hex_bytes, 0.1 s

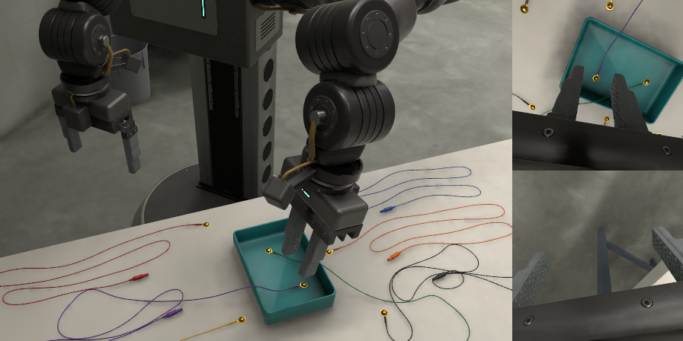R -249 553 680, 0 100 0, 90 0 -44, 110. L 56 527 442, -20 97 -12, -50 0 87, 30. Camera 607, 0 65 76, 100 0 0

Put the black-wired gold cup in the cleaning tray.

8008008008008008000007D67A37E782A7CB72EB68
